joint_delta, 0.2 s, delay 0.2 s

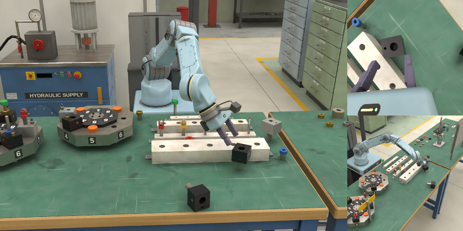R joints -18 52 -17 63 38 62 82, 758 217 110, 29 52 -80, 88 -47 2, 61. Torso joints 480. Base. Camera 1801 0 655, -92 4 -40, 5 100 0

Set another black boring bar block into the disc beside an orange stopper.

R489525490455482520527500
